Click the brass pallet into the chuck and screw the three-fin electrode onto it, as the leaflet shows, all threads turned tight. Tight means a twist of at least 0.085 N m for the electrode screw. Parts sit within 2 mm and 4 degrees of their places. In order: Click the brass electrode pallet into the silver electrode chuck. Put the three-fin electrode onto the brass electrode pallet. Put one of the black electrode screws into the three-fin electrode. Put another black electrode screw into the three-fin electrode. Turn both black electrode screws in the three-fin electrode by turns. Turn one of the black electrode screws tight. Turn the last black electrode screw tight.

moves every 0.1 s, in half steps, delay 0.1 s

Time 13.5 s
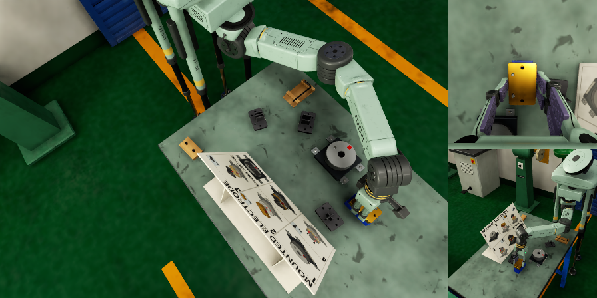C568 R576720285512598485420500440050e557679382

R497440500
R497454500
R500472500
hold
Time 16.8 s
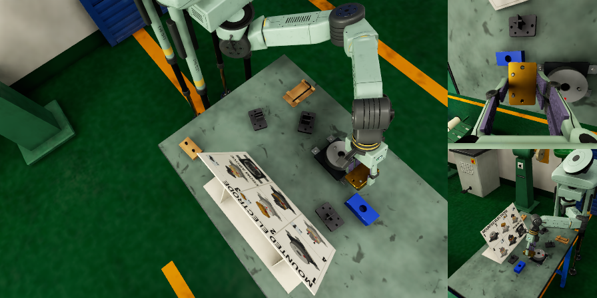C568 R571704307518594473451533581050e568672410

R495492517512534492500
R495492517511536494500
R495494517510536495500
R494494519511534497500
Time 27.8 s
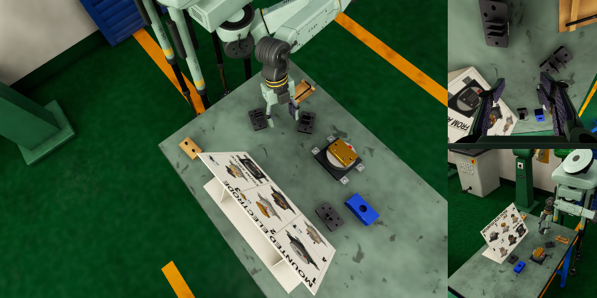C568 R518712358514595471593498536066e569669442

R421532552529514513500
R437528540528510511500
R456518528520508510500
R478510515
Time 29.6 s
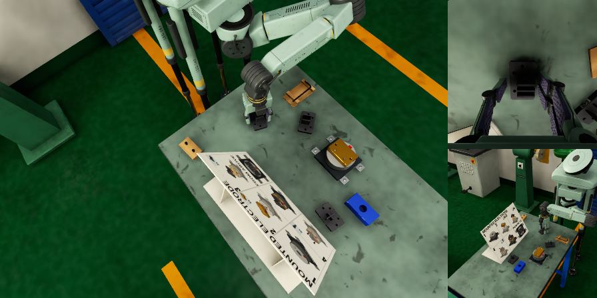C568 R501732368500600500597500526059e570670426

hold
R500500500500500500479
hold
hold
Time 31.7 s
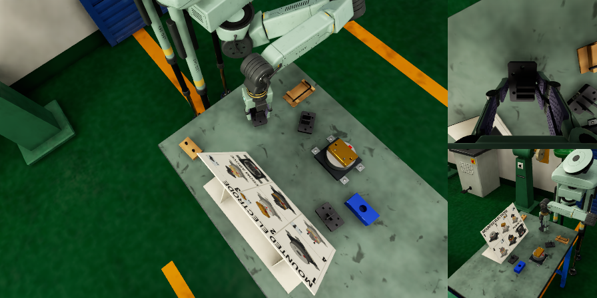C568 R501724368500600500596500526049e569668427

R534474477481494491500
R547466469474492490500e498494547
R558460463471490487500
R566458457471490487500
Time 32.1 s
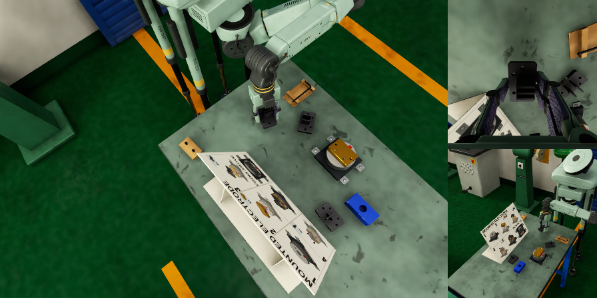C568 R509718362507598484595498531049e569667434

R573462452474490490500
R578468449480488493500
R584474449485486492500
R582482450491486495500
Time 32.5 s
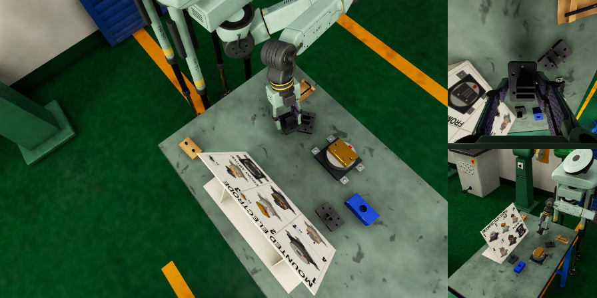C568 R526710352515594469592498540049e569669442

R582486448494486497500
R585488447500486500500
R581492449509486505500
R580494451515486511500
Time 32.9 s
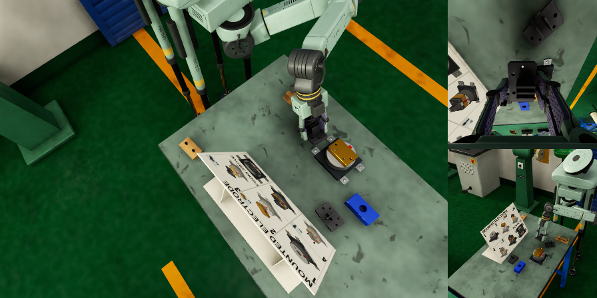C568 R544707341519593469587498549049e570670440

R573496455521488516500
R558500463523490516500
R549500469525492517500
R543500474525492517500
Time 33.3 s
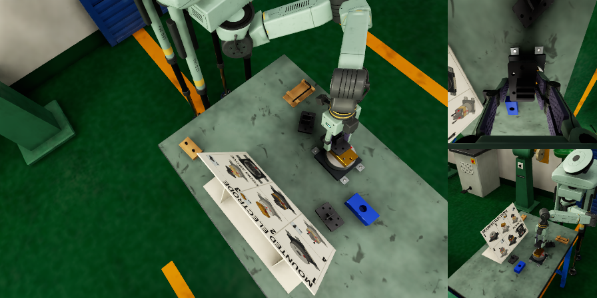C568 R559706332509599486583500556049e570669428

R533500478521494513500
R522500485515496508500
R511500494
R504500498
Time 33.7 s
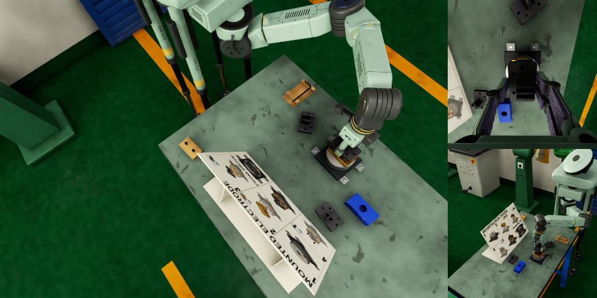C568 R565706328500600500580500560049e568669415

R500498500500500500500
hold
R499500499
hold
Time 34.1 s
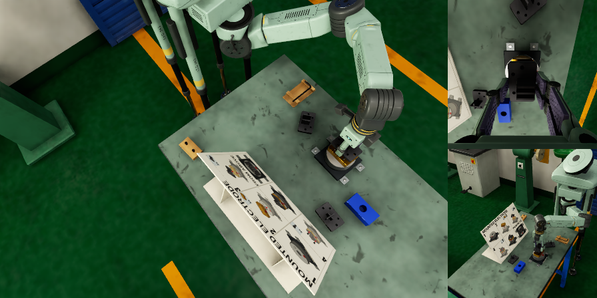C568 R565706328500600500580500560049e568669415

hold
R500512500
R500524500
R500528500
R500526500
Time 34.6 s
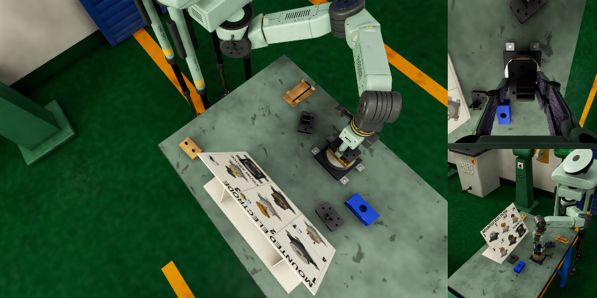C568 R565709327500600500580500559049e568670415

R501522501
R501518501
hold
hold
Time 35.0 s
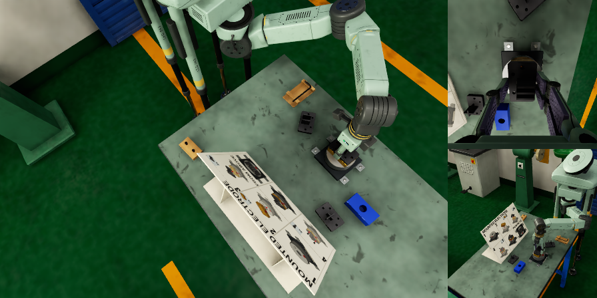C568 R565714328500600500580500559049e569673416

R500504500500500500511
hold
hold
hold
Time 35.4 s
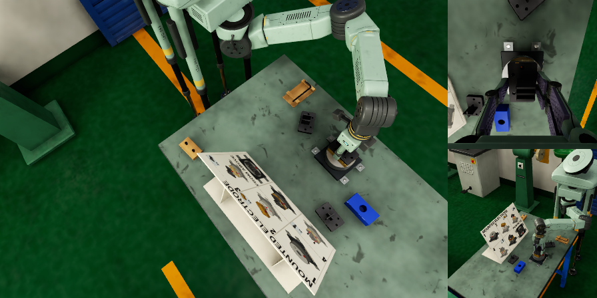C568 R565715328500600500580500559055e569673416

hold
hold
R499478499
R497456500
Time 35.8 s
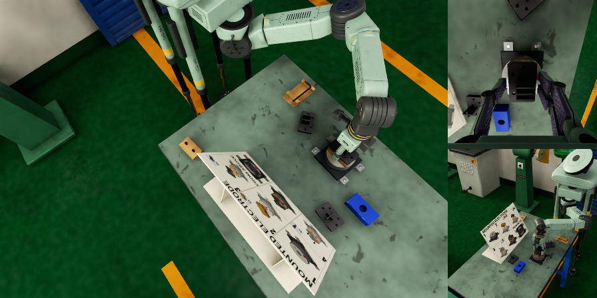C568 R565715328500600500580500559060e569673416

R493442502499496499500
R486438504496492499495
R462454506491484498500
R440474510487474496491
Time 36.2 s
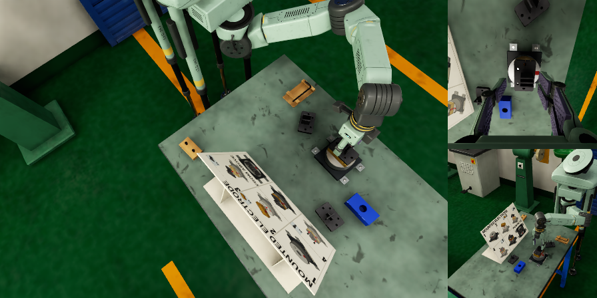C568 R563702328501600497578501563059e567667415

R430484512483468495500
R426486514481466497497
R424488515482468500500e501498525
R424490515483468504497e504506517
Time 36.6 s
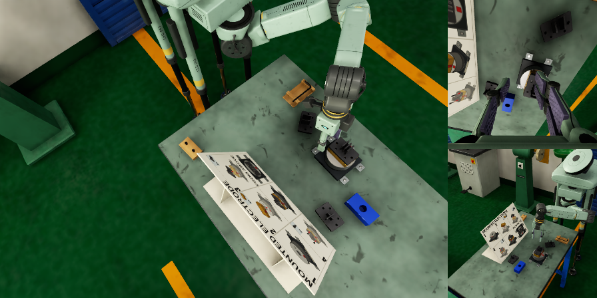C568 R547698331507599486561507579048e566662423

R420494517483466507500e501500514
R415494520485466508497e504508501
R411498522489468509500e504508493
R408502522491466513500e498498490
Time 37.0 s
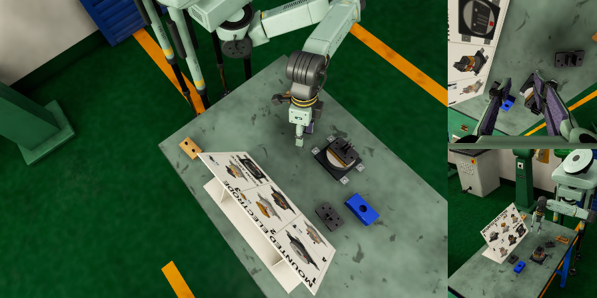C568 R529696335508597475538520590042e567663426

R408504525492466515500e500506479
R404506526494466516496e499502475
R405510525497468519500e497504465
R404510526498468520500e496506456
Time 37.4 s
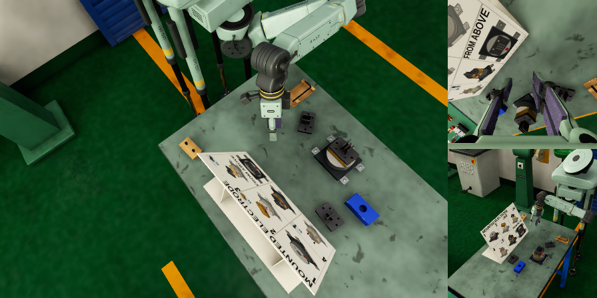C568 R509698340505596471512528595038e566663422

R402514522498468520500e491508444
R403516518501468520497e485502438
R404520514504466517500e478502423
R407522508505466515500e471502415
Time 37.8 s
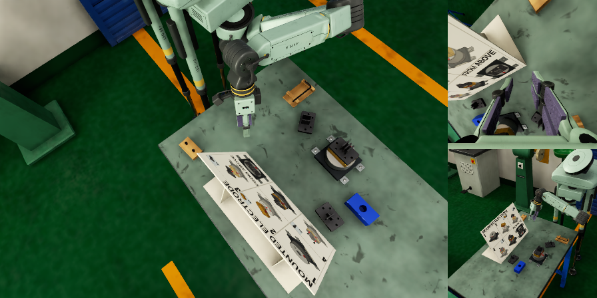C568 R488701345499596471484528595035e564663410

R407526502507466517500e464510406
R408530501508466515500e454516399
R409534493511466512500e448514402
R412536488512466511500e441516407
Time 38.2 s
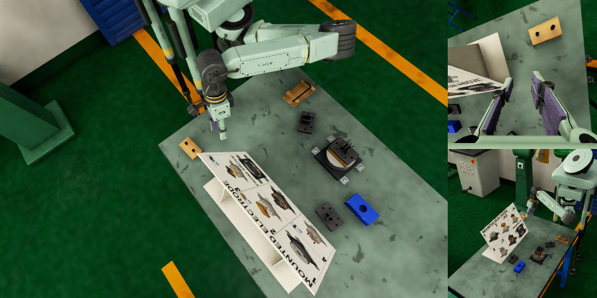C568 R468707346496597476458520588035e556665390

R414538485513466509500e437518411
R423538481513468509500e438512428
R438530482510476507500e451500453
R455522487507482504500
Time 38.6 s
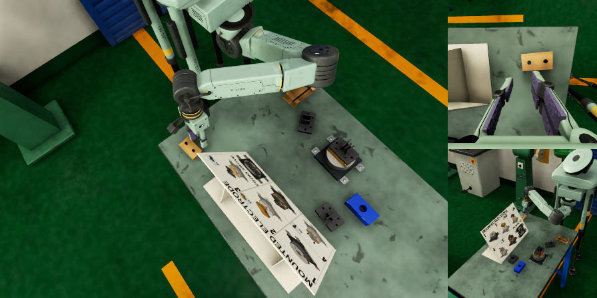C568 R452714343495599484439510578035e542667371

R477512493503490503500
hold
R500500500
hold
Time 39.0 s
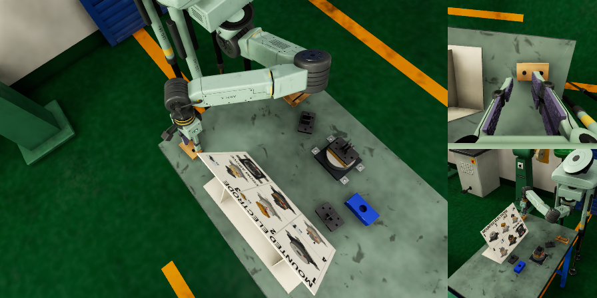C568 R445717341495599487432506573035e537666367

hold
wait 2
R499510499507500498493
R497522497512500495484
R493534496517498493500
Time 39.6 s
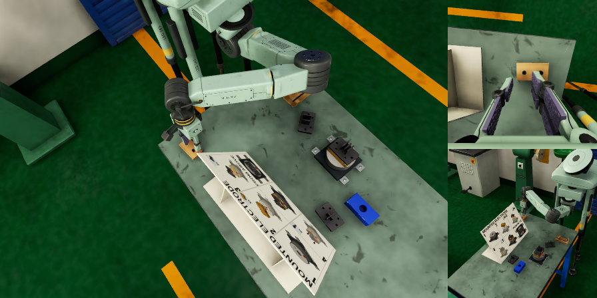C568 R445718341495599488432505573034e536667367

R493542496518498492500
R496540496512500495500
R499532499
R500516500
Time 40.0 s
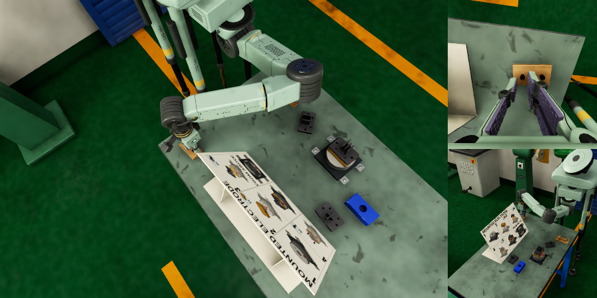C568 R444726340500600500432500573019e532670362

hold
hold
R500500500500500500481
hold
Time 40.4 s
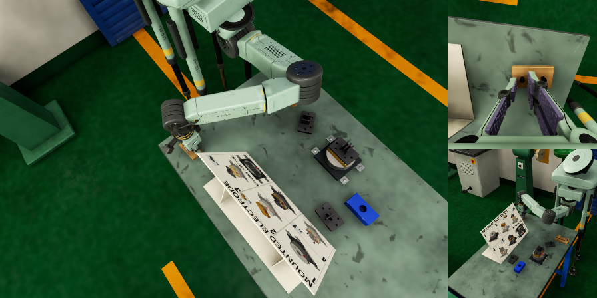C568 R444728340500600500432500573019e532671361

hold
hold
hold
hold
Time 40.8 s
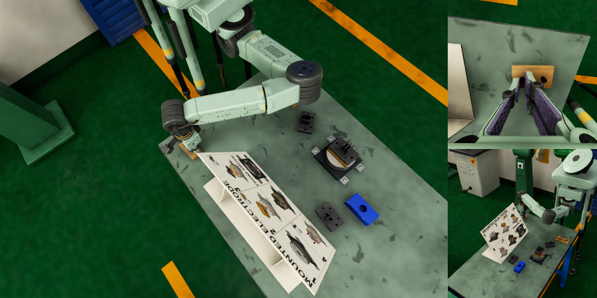C568 R444728340500600500432500573009e532671361

hold
hold
hold
hold
R500484500
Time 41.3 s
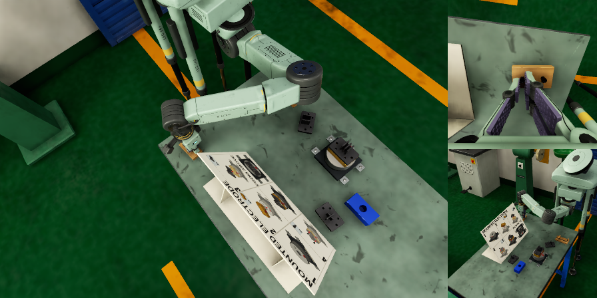C568 R444728340500600500432500573008e532671361

R500466500
R500460500
R500464500
R500478500
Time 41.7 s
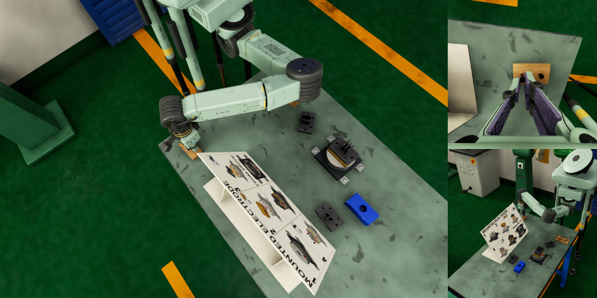C568 R444723340500600500432500573008e531668362

hold
hold
hold
R513488498494494500500
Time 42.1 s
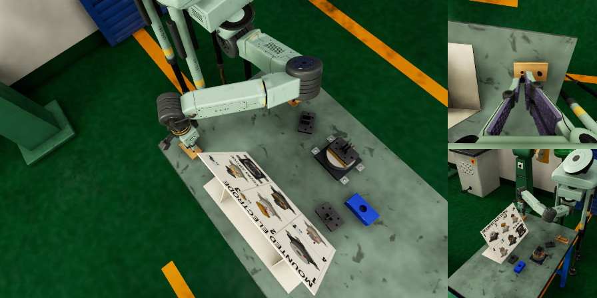C568 R444720340500600500432500573008e531667363

R530476497490488502500
R547460496483482504500
R559452497480478504500e553498545
R568446496478474504500e559514545
